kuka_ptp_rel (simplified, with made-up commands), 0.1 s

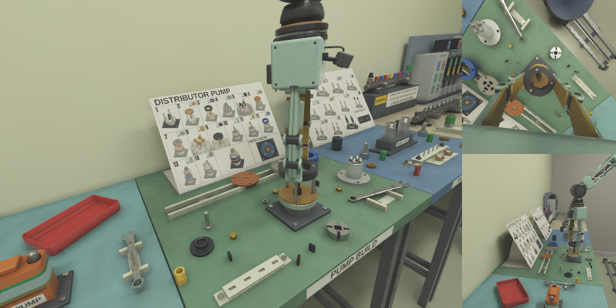R joints 34 27 102 0 50 162, 634 -409 131, 0 0 -100, 28 96 0, 84. Torso joints 9. Base. Camera 695 54 344, 17 -91 -37, -99 -15 -9

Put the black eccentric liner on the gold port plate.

PTP_REL {A1 -0.01, A2 0.76, A3 0.70, A4 0.00, A5 -1.45, A6 0.01}
GRIP(78.7)
